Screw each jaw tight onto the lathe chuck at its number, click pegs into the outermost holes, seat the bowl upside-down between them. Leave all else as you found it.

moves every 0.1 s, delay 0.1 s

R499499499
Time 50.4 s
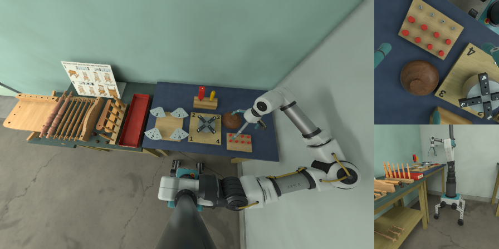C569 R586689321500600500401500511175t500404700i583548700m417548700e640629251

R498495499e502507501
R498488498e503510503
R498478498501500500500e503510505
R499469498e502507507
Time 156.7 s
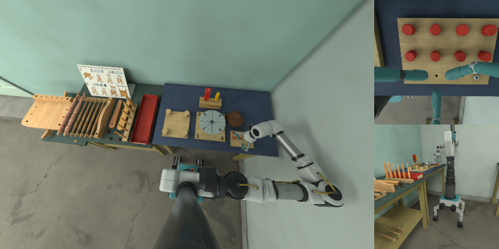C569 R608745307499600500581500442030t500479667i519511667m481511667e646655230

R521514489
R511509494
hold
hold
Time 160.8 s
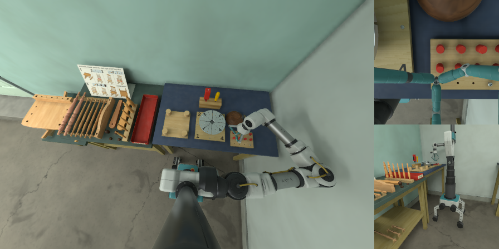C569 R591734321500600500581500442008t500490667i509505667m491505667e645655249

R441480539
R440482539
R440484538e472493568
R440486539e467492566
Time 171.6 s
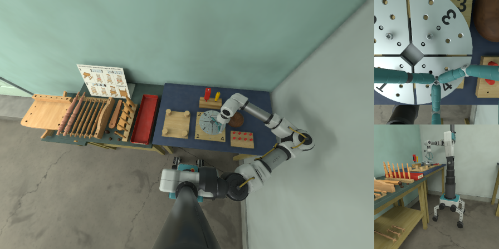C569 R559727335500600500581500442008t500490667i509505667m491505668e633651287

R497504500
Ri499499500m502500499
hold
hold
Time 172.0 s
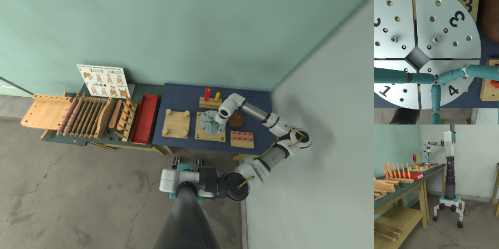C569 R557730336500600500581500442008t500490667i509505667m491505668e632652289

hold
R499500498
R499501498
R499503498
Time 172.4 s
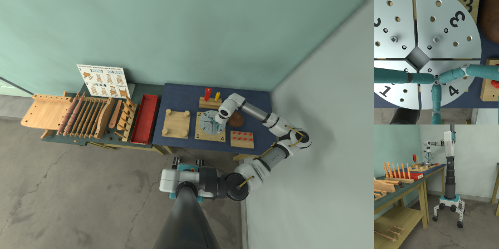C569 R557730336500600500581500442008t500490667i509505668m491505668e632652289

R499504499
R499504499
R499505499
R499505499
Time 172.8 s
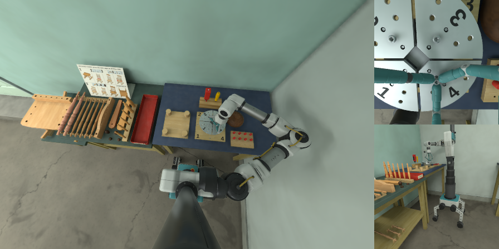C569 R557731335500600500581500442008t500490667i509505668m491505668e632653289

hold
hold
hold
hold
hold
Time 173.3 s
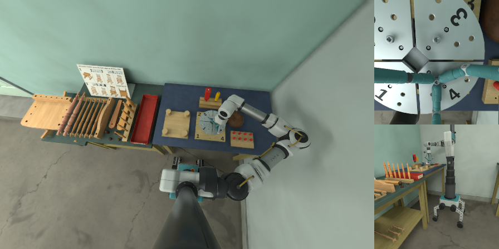C569 R557732335500600500581500442008t500490667i509505668m491505668e632653289

R498498499i499500500m501500500
Rt500499500i501500500m499500500
R498497499t500498500i501501500m499501500
R499495499t500497500i502501500m498501500
R499493499t500497500i503502500m497502500
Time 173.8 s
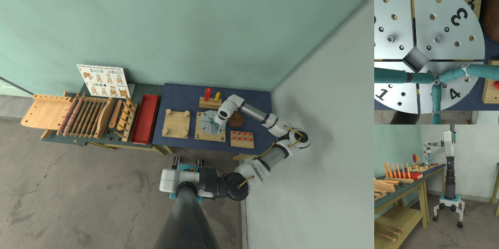C569 R557732335500600500581500442010t500489667i510505668m490506668e632653289

R499489499t500494501i506503500m494503500
R499485499t500489500i509506499m490505499
R499473500t500486500i512507499m488507499
R499464499t500490500m491505500
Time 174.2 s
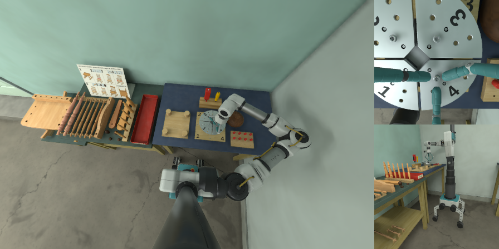C569 R557730335500600500581500442025t500481667i516509668m484509668e632652289

R499468499
hold
R499491499
hold
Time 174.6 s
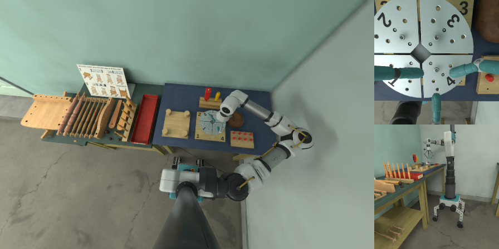C569 R557721335500600500581500442045t500471667i525514667m475514668e632649288

hold
hold
R498494500500502500500t500494511i505503511m495503511
R498489503500504500500t500489526i510506526m490506526e499493500
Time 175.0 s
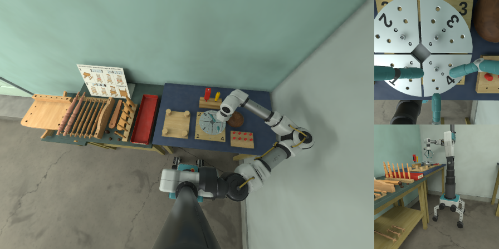C569 R557720335500600500581500442045t500471668i526515668m475514668e632649288

R496481509500509500500t500486529i510506529m490506529
R494475516500516499500t500494518
R491470526500524499500
R489467535500532499500
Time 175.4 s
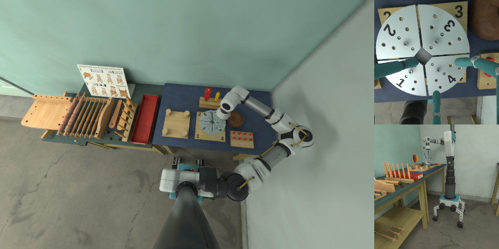C569 R556715339500600500574500433073t500457699i538522699m463521699e631647290

R487467541500537499500
R486468544501541498500
R486470545501542498500
R486471546501543498500e471480527
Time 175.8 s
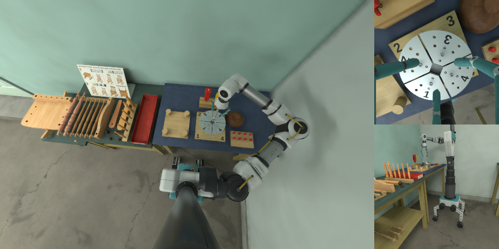C569 R553705351501600499542499409072t500458700i537521699m463521700e624642299

R486473546501543498500e470481526
R486475546502544498500
R485477547502544498500
R485478547502544498500
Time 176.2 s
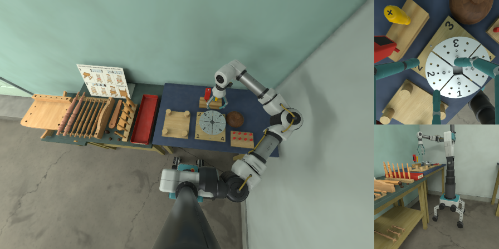C569 R549697366503600499496499400072t500458700i537521699m463521700e614635307

R486480547502544499500
R486482547503545498500
R486485547503544498500
R486488546503543498500
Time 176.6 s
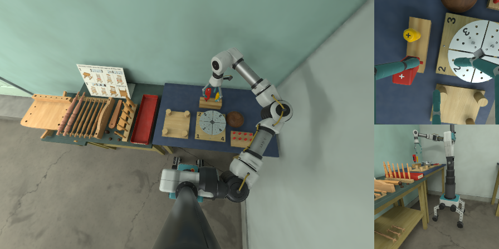C569 R545691381504600499450501413072t500458700i537521699m463521700e602631315

R487494541503539498500
R489500534503533499500
R492505524502523499500
R495508514502514499500
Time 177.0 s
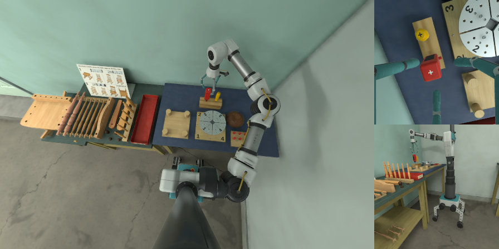C569 R542689394505600499419504441072t500458700i537521699m463521700e590630322

R497507507501507500500
R498504502
hold
hold
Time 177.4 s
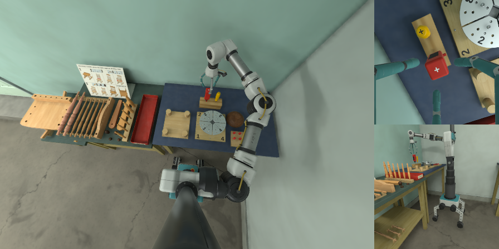C569 R541692397505600499414504448072t500458700i537521699m463521700e587631324

hold
hold
hold
R499499498
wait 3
R499511498500500499500
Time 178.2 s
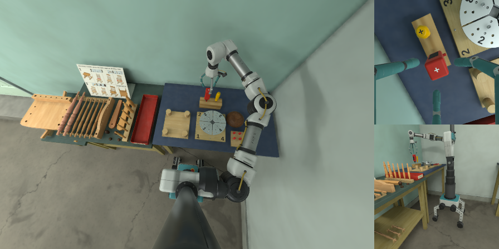C569 R541692397505600499414504448072t500458700i537521699m463521700e587631323

R500525498
R501544498500499499500
R502556499
R502563499
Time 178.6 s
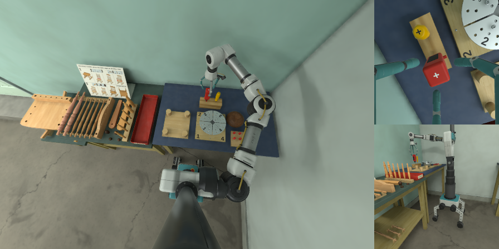C569 R541700397506600499415505448072t500458700i537521699m463521700e588634324

R503564499
R503559498
R503553498
R501542498
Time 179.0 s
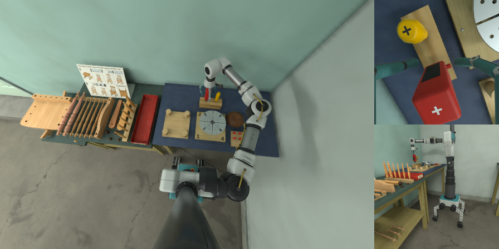C569 R543720396506600499415505448072t500458700i537521699m463521700e590643324

R500532498
R499521499
R499513499
R499507499
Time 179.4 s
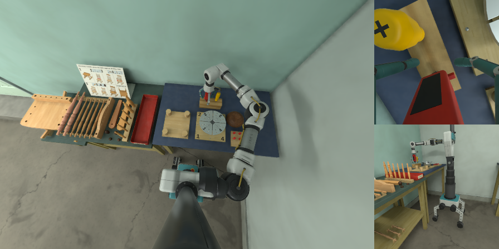C569 R543730396506600499415505448072t500458700i537521699m463521700e591649324

hold
hold
hold
hold
Rt500505487i495497487m504498487
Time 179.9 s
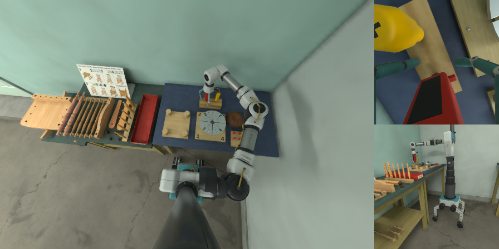C569 R543732396506600500415505448072t500458700i537521699m463521700e591651325

hold
Rt500504487i497498487m503498487
Rt500504487i498499487m503498487
Rt500504487i497498487m504498487
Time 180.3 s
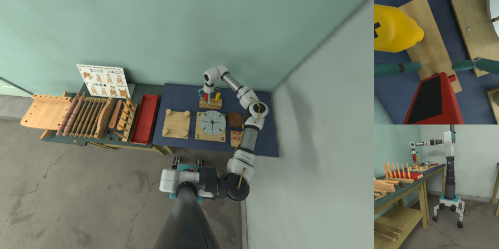C569 R543732396506600500415505448059t500464684i531518684m469518685e591651325

Rt500504487i496498487m503498487
Rt500504491i496498491m503498490
Rt500505495i496498495m504498494
Rt500505498i497498498m504498498
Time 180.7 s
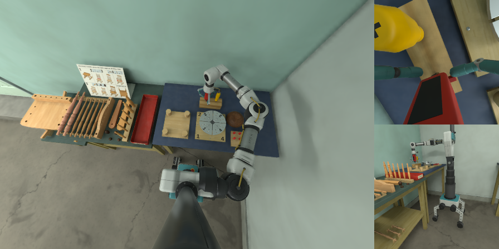C569 R543732396506600500415505448046t500470668i525514668m474515668e591650325

Rt500505500i495497500m504498500
Rt500505500m504497500
Rt500505500i495498500m501500500
Rt500499500i495498500
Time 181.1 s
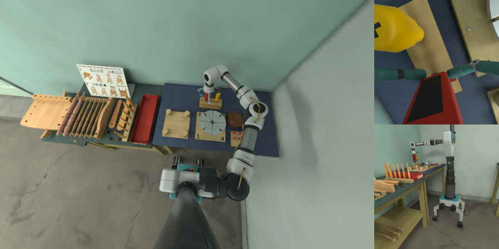C569 R543732396506600500415505448036t500476668i521511668m477513668e591651325

Rt500499500i495498500
Rt500501499i499500499m501499499
Rt500507497i495497496m507496496
Rt500511495i490494494m513493494
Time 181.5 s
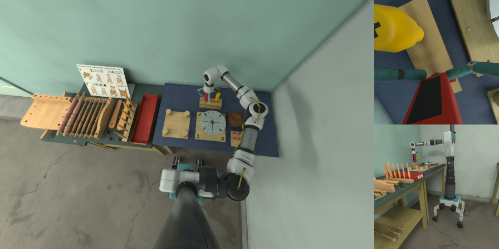C569 R543732396506600499415505448035t500477667i518510668m476513668e591650325

Rt500513494i486492492m516491492
R499496499t500510495
R500494499t500510495i487495493m516490492
R500490499
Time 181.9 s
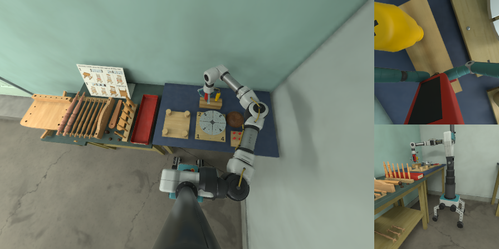C569 R543732396506600499415504448027t500482666i516507666m478513666e591651324

R500485499
R499478499m515490493
R499468498e499483499
R499460498i486496494
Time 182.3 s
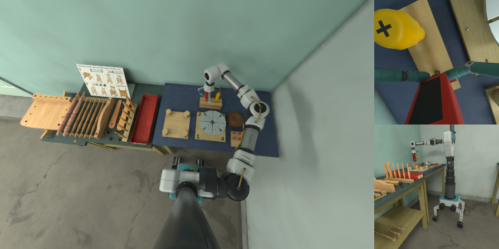C569 R543728396506600500415504448027t500483665i516507666m478513666e591649324

R499451498
R499450490
R500452477
R500457458i487498493m516492493
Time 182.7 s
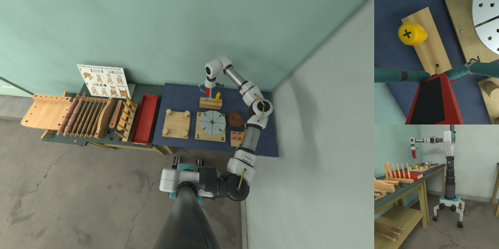C569 R543715396506600500415505448027t500483665i515507666m478512666e592643324

R502460439
R502465425
R503471416
R502480416
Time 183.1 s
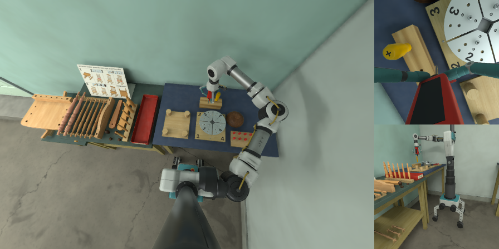C569 R544703378506600501415505448027t500483665i515507666m478512666e602636317

R502490423e536496469
R501499440t500508496i486499494e527499476
R500508461
R499509479
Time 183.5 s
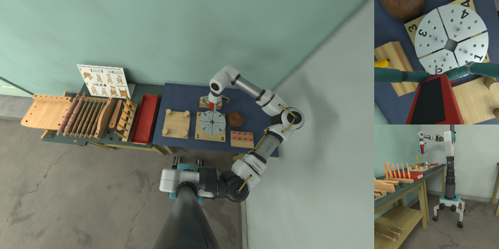C569 R545700355506600501415506448027t500483666i515508666m478513666e614633307

hold
R498503496
hold
hold
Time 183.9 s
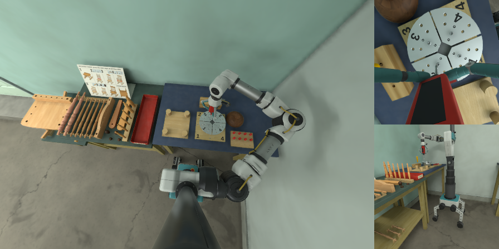C569 R545703352506600500415505448027t500483666i514508666m478513666e616635306

hold
R499503499498500502500
R499507499497500504500
R499509499
R499509499i486499493
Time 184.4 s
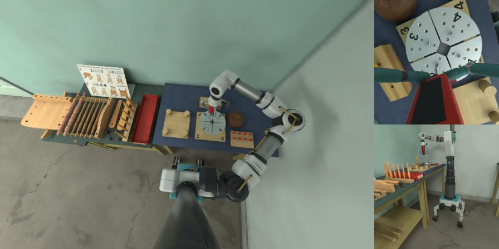C569 R545704352504600498415503448027t500483666i514508666m478513666e616636306

R499507499
R498507499
R499506499
R499506499
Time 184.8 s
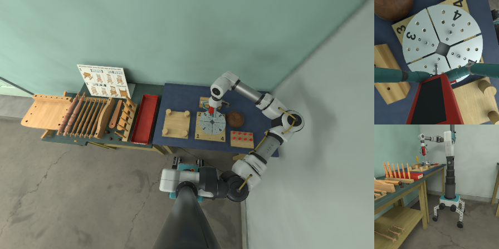C569 R545707352502600497415500448027t500483666i514508666m478512666e617638305

R499506499
hold
hold
hold
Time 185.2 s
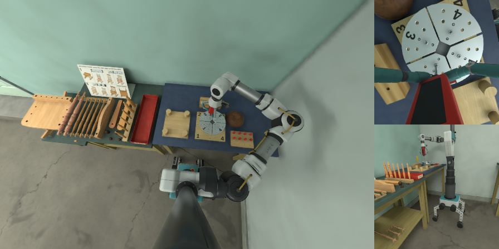C569 R545708352502600497415500448026t500483665i514508665m478512666e617638306

Rt500506497i486500494m517493494
R499506499
hold
hold
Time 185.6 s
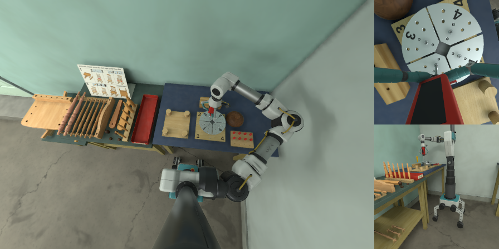C569 R545708353502600497415500448026t500483665i514508665m478512666e617639306

hold
hold
hold
hold
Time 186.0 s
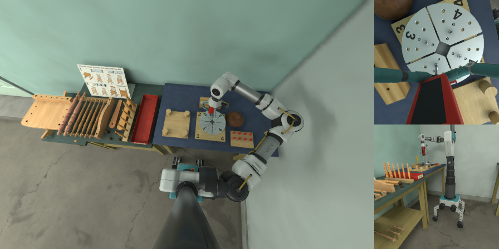C569 R545708353502600497415500448026t500483665i514508665m478512666e617639306

R500505499
hold
hold
R499505499
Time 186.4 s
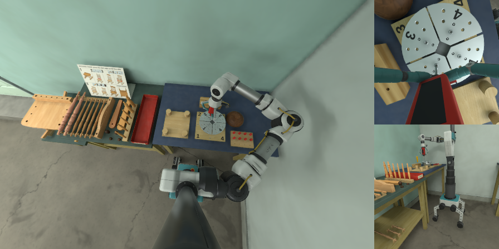C569 R545709353502600497415500448026t500483665i514508665m478512666e617639306

R499505499m517494493
hold
R499505499
hold
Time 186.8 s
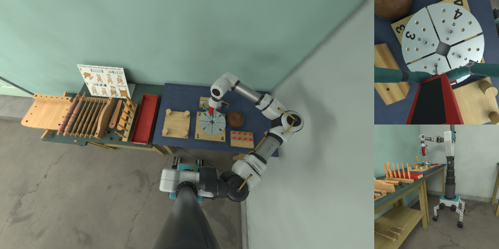C569 R545709353502600497415500448026t500483665i514508665m478513666e617639306

hold
R499505499
hold
hold
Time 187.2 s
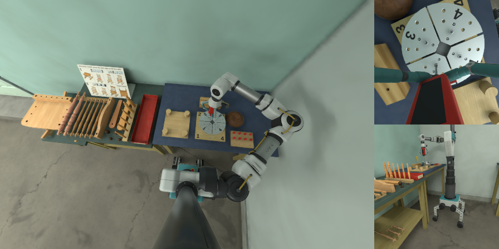C569 R545709353502600497415500448026t500483665i514508665m478513666e617639306

R499505499
hold
R499505498i485502495m516493494
Rt500506496m515491494
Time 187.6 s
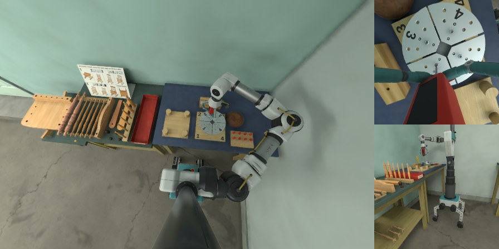C569 R545709353502600498415501447026t500483665i516504665m480515666e617639306

Ri484508496m514490494
hold
Rt500507496m514489494
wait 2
R499502498498494500500
R499499499499487500500i485508496m513488494
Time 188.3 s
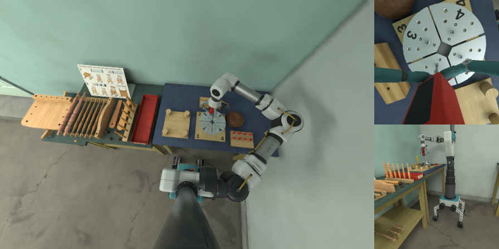C569 R545709353502600498416501446026t500483665i516502665m480515666e617639306

R499497499499480500500
R499494499499478500500
R498490499499483500500
R498486498
